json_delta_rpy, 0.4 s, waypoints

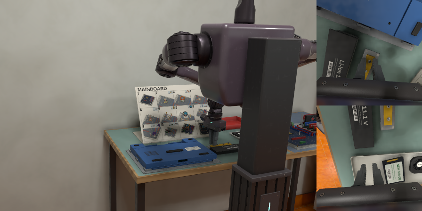R 308 -310 78, 0 0 -100, 100 -1 0, 15. L 370 -112 24, 0 0 -100, 97 26 0, 14. Base. Camera -906 702 570, 90 -36 -24, -37 -93 2

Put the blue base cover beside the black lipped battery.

{"right": {"position": {"x": 3.6, "y": 63.1, "z": 0.0}, "rotation": {"roll": -0.1, "pitch": -0.2, "yaw": 0.6}, "grip": 0.31}, "left": {"position": {"x": 1.8, "y": 31.6, "z": 50.0}, "rotation": {"roll": -0.3, "pitch": -0.2, "yaw": -0.5}}, "base": {"forward": 0.0, "left": 0.2, "turn_left": 0.0}}
